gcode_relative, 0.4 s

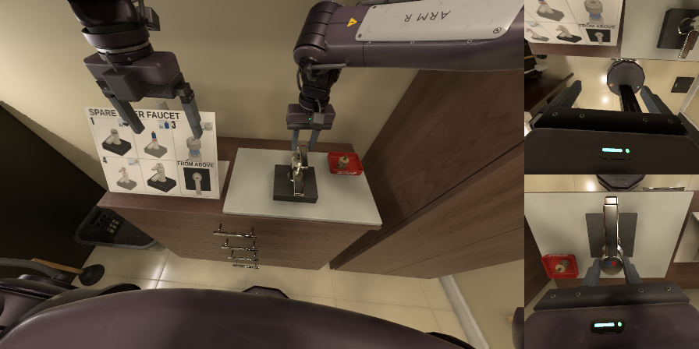R 536 -59 210, 0 0 -100, -12 99 0, 39. L 383 226 356, 0 0 -100, 0 -100 0, 110. Base. Camera 131 11 560, 62 8 -78, 13 -99 0

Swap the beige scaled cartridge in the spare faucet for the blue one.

T1 G91 G1 X1.6 Y0.2 Z-12.3 A0.0 B0.0 C0.0 S29.6
